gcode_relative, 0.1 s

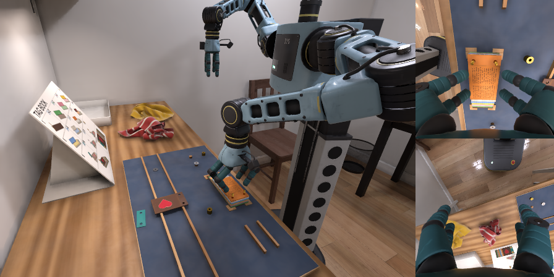R 353 -210 294, 0 0 -100, 0 100 0, 112, tips 19 -66 131, 19 66 131, -19 66 131, -19 -66 131. L 333 303 51, 0 1 -100, 93 37 0, 48, tips 19 33 116, 19 -31 115, -19 -32 116, -19 33 117. Base. Camera 454 801 440, -8 -90 -43, -100 8 2

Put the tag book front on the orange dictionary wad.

T2 G91 G1 X14.7 Y2.5 Z1.0 A0.0 B-0.1 C7.6 S48.8
